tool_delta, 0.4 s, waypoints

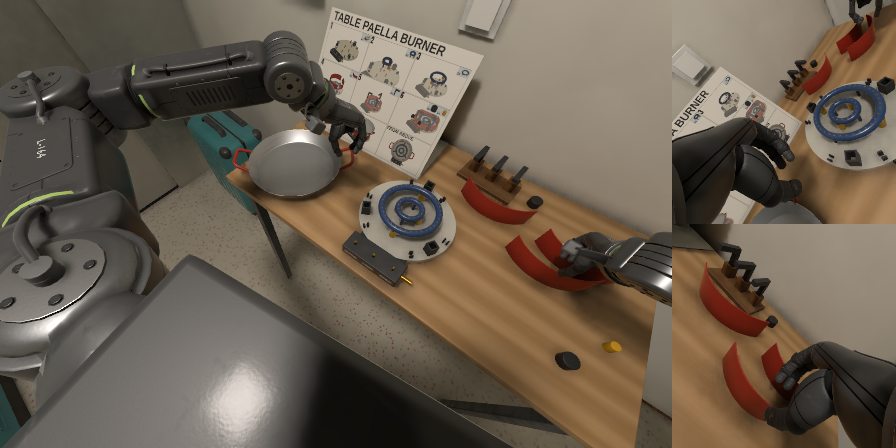R 435 456 199, 0 100 0, 61 0 79, 28, tips 12 19 104, 20 60 105, 5 60 105, -8 34 56, -18 33 50. L 22 369 416, 0 100 0, -89 0 -45, 20, tips 12 -23 104, 20 -55 105, 5 -55 105, -8 -34 55, -18 -33 50. Base. Head 29 58. Camera 542, 0 84 54, 100 0 0

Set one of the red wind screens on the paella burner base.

R500500541500499500501t500500500l500500500 L500500500500500500501t500500500i500500500m500500501r500500500l501500499 B500500500
